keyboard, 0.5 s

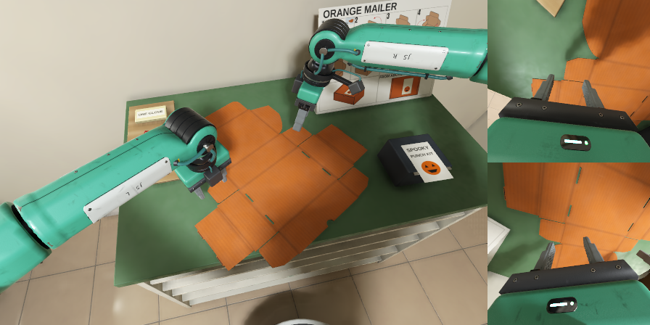R 151 501 480, -11 99 -9, -41 -12 -90, 58. L -82 548 305, 6 100 5, 76 -8 64, 58. Base. Camera 612, -1 83 56, 100 1 0

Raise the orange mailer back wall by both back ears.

R> d27 f54 w42 k1 e23 l4 L> d7 f13 w9
